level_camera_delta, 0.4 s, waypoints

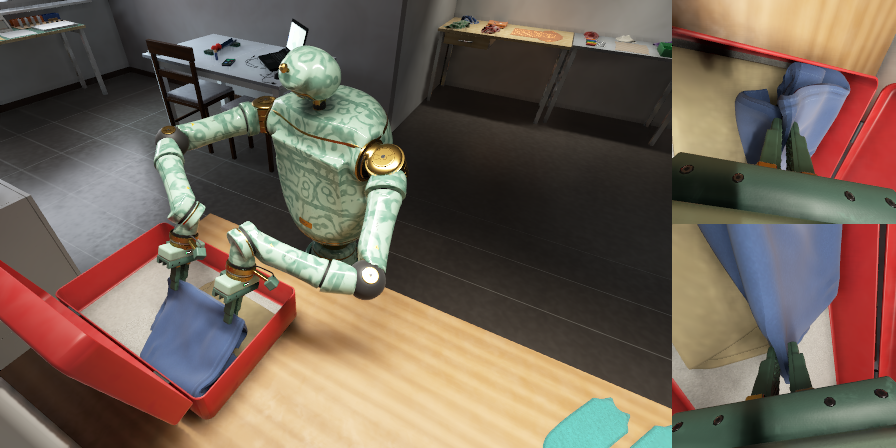R -406 764 635, -22 91 -36, -47 -42 -78, 11. L -240 758 529, -24 91 -35, -47 -42 -77, 7. Base. Camera 895, 2 65 76, 100 -3 0

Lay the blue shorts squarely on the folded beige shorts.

R537542556517500489495 L537543556518500488497
